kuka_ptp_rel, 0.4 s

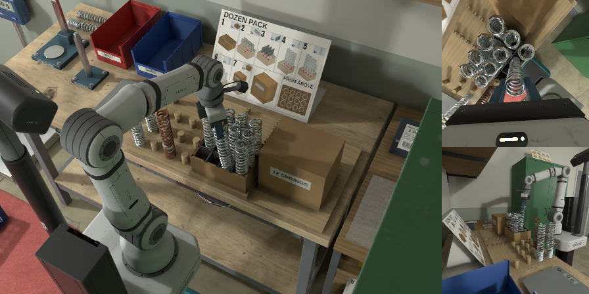R joints 7 -12 123 -4 66 40, 382 -74 271, 6 -6 -100, -71 -70 0, 39. Torso joints 514. Base. Camera -397 -576 1300, 54 34 -77, 49 -87 -5

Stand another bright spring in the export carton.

PTP_REL {A1 3.09, A2 4.85, A3 1.20, A4 2.49, A5 -3.52, A6 -3.92}
GRIP(31.6)
